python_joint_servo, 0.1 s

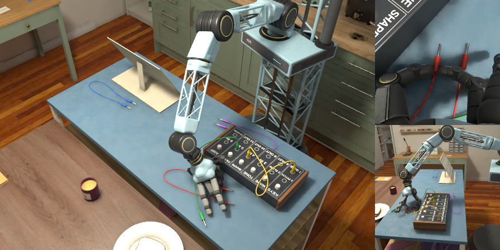R joints -13 69 20 70 18 56 -39, 703 456 8, -38 43 -82, 66 75 9, 6, tips 0 -19 157, 30 117 163, 0 11 159, -30 123 159. Torso joints 591. Base. Camera 1332 1197 1325, -38 -60 -70, -84 54 0
arm.servo_j([-0.229, 1.205, 0.348, 1.224, 0.309, 0.970, -0.685])
arm.gripper.move(0.006)
arm.move_thumb(0.000, -0.019, 0.157)
arm.move_index(0.030, 0.117, 0.163)
arm.move_middle(0.000, 0.011, 0.159)
arm.move_ring(-0.030, 0.123, 0.159)
torso.move(0.591)
base.move(0.000, 0.000, 0.000)

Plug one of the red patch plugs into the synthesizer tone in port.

arm.servo_j([-0.234, 1.213, 0.343, 1.212, 0.307, 0.987, -0.675])
arm.gripper.move(0.000)
arm.move_thumb(0.000, -0.017, 0.156)
arm.move_middle(0.000, 0.008, 0.158)
arm.move_ring(-0.030, 0.117, 0.164)
